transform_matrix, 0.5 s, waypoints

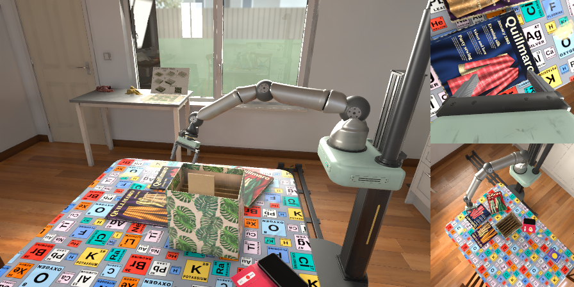R 795 -11 74, 27 31 -91, 94 -30 18, 110. Base. Camera 463 1122 691, 13 -90 -40, -99 -15 0
matrix: 0.222 0.936 0.272 0.795 0.901 -0.304 0.310 -0.011 0.373 0.176 -0.911 0.074; gripper: 0.110
base: 0.000 0.000 0.000

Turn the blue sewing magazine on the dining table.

matrix: -0.199 0.976 0.093 0.756 0.969 0.182 0.164 -0.027 0.143 0.123 -0.982 0.071
